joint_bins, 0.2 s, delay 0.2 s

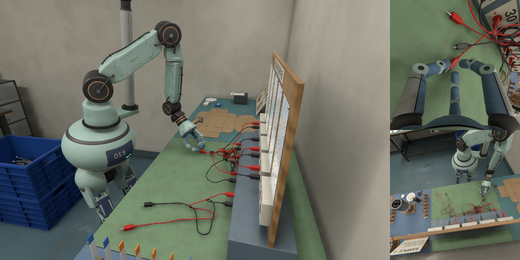R joints -57 47 133 59 -53 60, 324 276 32, 71 -3 -70, 32 -88 36, 21, tips 0 -19 146, 16 9 146, -16 9 146. Torso joints 283. Base. Camera 860 -543 556, -52 75 -40, 82 57 -1

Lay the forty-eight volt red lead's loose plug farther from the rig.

130 130 126 126 128 128 30 128 131 128 125 126 128 131 126 128 128 128 128 128
